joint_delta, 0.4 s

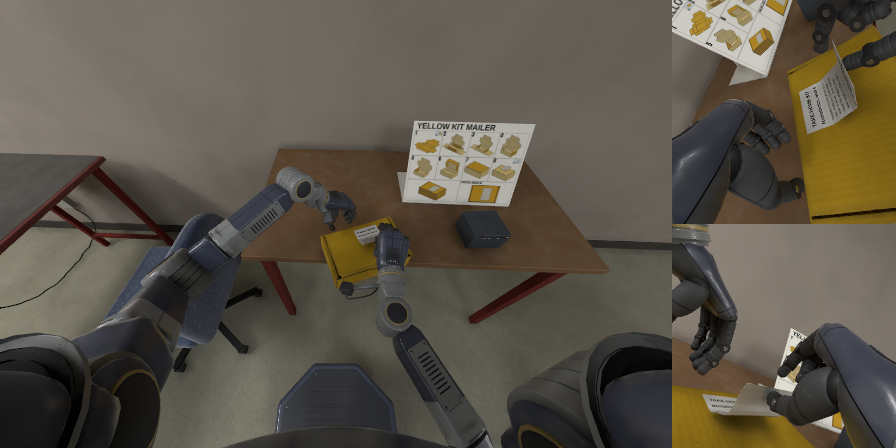R joints -21 -18 -6 110 89 33 -85, 479 -123 152, 81 -1 -59, 58 -16 80, 9, tips 15 29 124, 15 64 125, 7 44 74, -10 40 66, -21 39 60. L joints 20 55 -66 77 59 -64 -14, 545 -16 115, 0 -3 -100, -54 84 -2, 43, tips 14 -18 124, 21 -76 126, 4 -76 126, -12 -76 122, -28 -79 110. Torso joints 609. Base. Head 0 52. Camera 109 0 664, 62 0 -78, 0 -100 0

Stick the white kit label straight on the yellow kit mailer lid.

R500500500500500500500501t500499500i500500500m500500500r500500500l501500499 L512479483514549480380515t501508500i500493500m500493500r500493500l500493500 B500500500
